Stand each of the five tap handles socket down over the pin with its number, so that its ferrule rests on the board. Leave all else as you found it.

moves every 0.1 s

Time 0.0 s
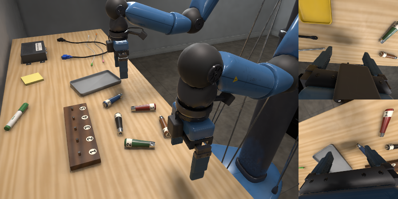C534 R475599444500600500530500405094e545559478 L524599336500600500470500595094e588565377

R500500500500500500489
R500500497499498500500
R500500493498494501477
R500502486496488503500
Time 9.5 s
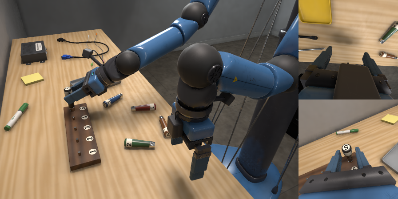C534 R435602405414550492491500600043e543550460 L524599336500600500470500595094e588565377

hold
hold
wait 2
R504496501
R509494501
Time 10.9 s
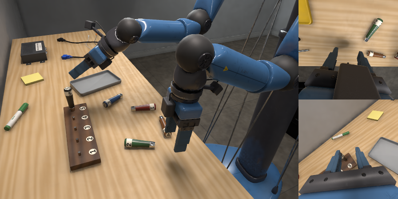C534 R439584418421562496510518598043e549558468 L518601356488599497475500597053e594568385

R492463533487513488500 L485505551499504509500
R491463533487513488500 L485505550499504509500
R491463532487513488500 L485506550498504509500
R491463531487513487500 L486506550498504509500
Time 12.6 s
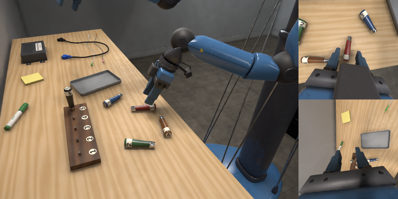C534 R430542454456589487569542559043e518536479 L501609413454589495489500599049e605572400

L500514499
L501518499
L501519500501500501488
L501515500
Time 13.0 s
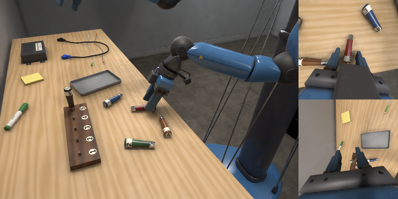C534 R430542454456589488569542559043e519536479 L501617413454588495489500599049e606572400

L501509500500500500500
L500504500
hold
hold
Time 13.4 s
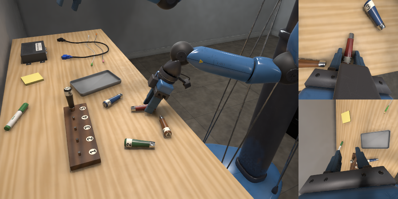C534 R430542454456589488569542559043e519536479 L501620413454588495489500599037e606572400

L500500500500500500463
hold
hold
L501499500
hold
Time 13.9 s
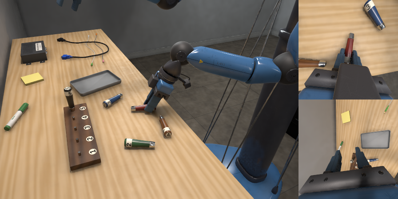C534 R430542454456589488569542559043e519536479 L501619413454588495489500599024e606572400

hold
hold
L499496498502499500500
L497491495504496500500
L492488490509491500500
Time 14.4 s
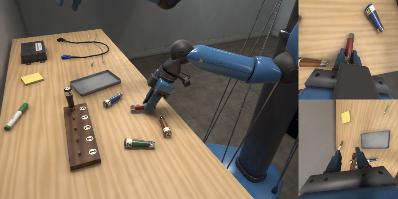C534 R430542454456589487569542559043e519536479 L500617411454589497485495599024e606572400

L488486485514485499500
L485486481518481498500
L483487479520479498500
L482488478521478499500
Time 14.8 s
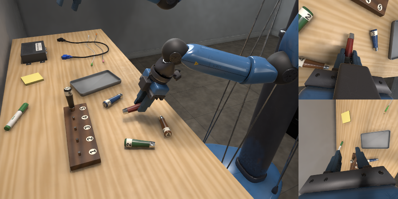C534 R430542454456589487569542559043e519536479 L493611402455589509457469585024e600571398

L482488477521477498500
L482489477521477498500
L482490478521477498500
L482490478521477498500
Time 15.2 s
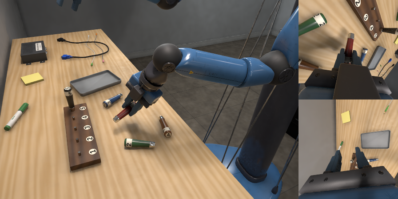C534 R430542454456589487569542559043e519536479 L485607392452585521431448550024e592568393

L482490478521478497500
L482490478521478497500
L482491478521477497500
L482491478521477497500
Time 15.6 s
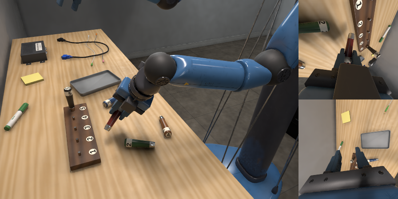C534 R430542454456589487569542559043e519536479 L477603383447579531418443505024e585565387

L482491477521478498500
L482491477521478498500
L482492478522478497500
L482492478523479497500
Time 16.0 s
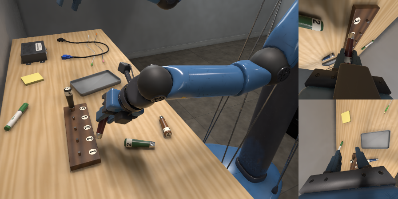C534 R430542454456589487569542559043e519536479 L469599372438569537422452459024e580562381

L482492477523479497500
L482493477522479497500
L482494477522479498500
L483494478522480498500
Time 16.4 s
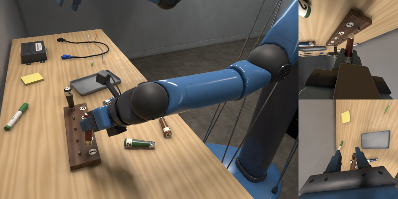C534 R430542454456589488569542559043e519536479 L460597362429559538440476424024e575557375

L484495480520482498500
L488497483516486499500
L491499487512489500500
L494501492508493500500
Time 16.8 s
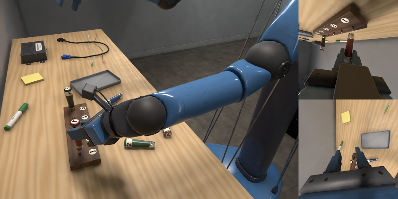C534 R430542454456589488569542559043e519536479 L455596355422551536456497410024e571554371

L497501495505496500500
L499501498
hold
hold
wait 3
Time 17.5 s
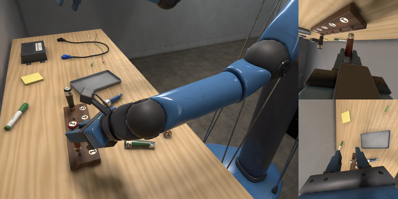C534 R430542454456589488569542559043e519536479 L455596355421550536458499409024e571553370

L500501500
L500503500
L500504500
L501504500
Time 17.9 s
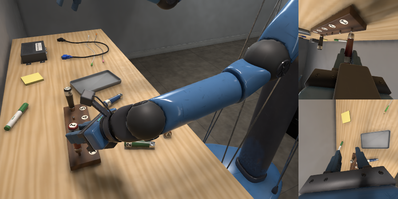C534 R430542454456589488569542559043e519536479 L455598355421550536458499409024e570553370

L501503500
L500503500
L500502500
L500502501
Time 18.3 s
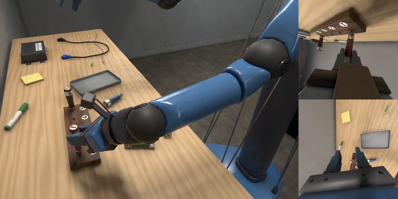C534 R430542454456589488569542559043e519536479 L455599355421550536458500409024e570552370

L501502500
L501503500
hold
L500502500
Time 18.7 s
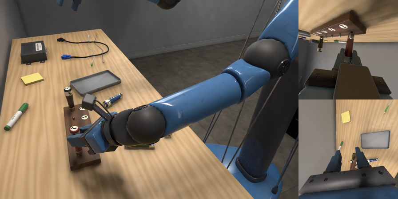C534 R430542454456589488569542559043e519536479 L455600355421550536458499409024e570552370

R500499500 L500502500
L500502500
L500503500
L500503500
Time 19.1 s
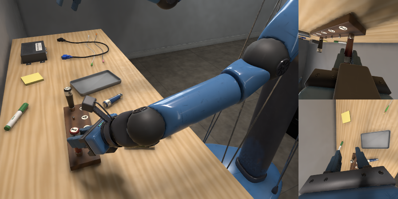C534 R430542454456589487569542559043e518536479 L455602355421550536458499409024e569552370

hold
hold
L501501500500500500519
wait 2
L501501500500500499500
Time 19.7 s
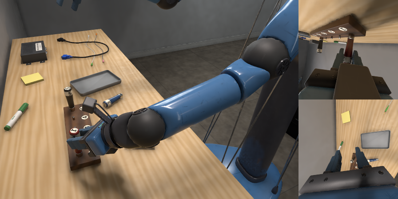C534 R430542454456589487569542559043e518536479 L455602355421550536458500409035e569552370

L500500500
hold
L500499500
hold
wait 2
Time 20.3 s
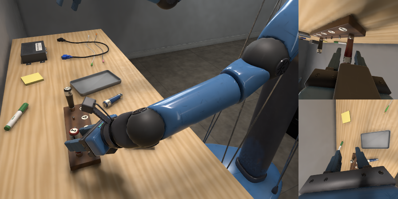C534 R430542454456589488569542559043e518536479 L455602355422550536458500409043e569552370

L504497498
L509494496
L513493495
L514492495
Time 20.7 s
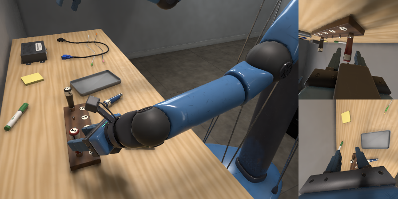C534 R430542454456589488569542559043e518536479 L458600353422550536458500409043e573554370

L517494498499502499500
L520496503497506498503
L526500512495511496500
L532504520493515494504
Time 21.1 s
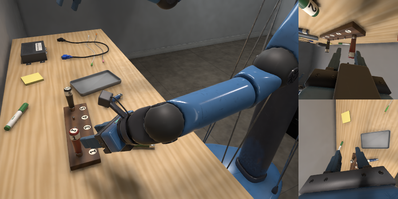C534 R430542454456589488569542559043e518536479 L467599355427555540450497413043e579559372

L537506525491518493500
L540507527490520492500
L542507527490521492500
L543507526490521492500
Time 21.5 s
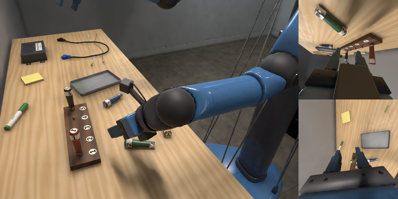C534 R430542454456589488569542559043e518536479 L484602366447569549427493432047e585563377

L543508526490521491500
L542509526490521491503
L541509525490521492500
L540508523491520492500
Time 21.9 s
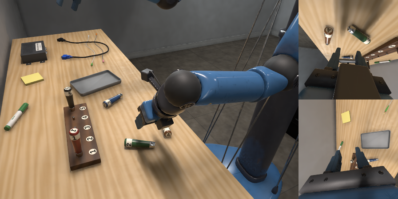C534 R430542454456589488569542559043e518536479 L503605377472582550409494458047e591567382

L535508520493517493500
L527508516494513494503
L518507510496509496500
L510505506498505498500
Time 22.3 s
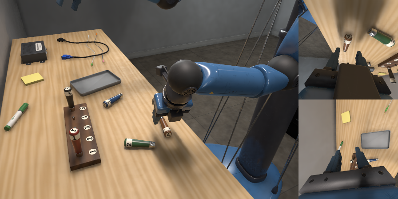C534 R430542454456589487569542559043e518536479 L515609384488588546403499477050e595569386

L504503502499502499500
L501501501
hold
hold
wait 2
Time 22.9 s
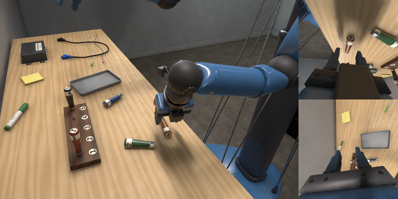C534 R430542454456589488569542559043e518536479 L516610385490589545402500479050e595569387

L500506500
L500513500
L500518500
L500519500500500500487
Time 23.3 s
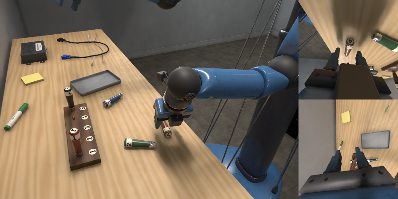C534 R430542454456589488569542559043e518536479 L516615385490588546402500479050e596569387

L500515500
L500509500
L501504500
L501501500
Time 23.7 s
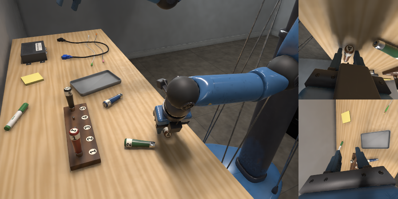C534 R430542454456589488569542559043e518536479 L516619385490588546402500479037e596569387

hold
L500500500500500500463
hold
hold
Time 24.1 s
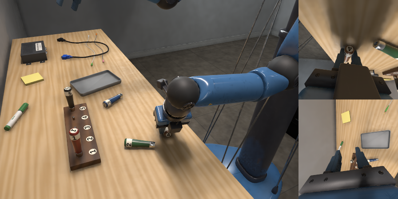C534 R430542454456589488569542559043e518536479 L516620385490588546402500479024e596569387

hold
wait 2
L498495500499502501500
L494490500497504503500
L487486501493508507500
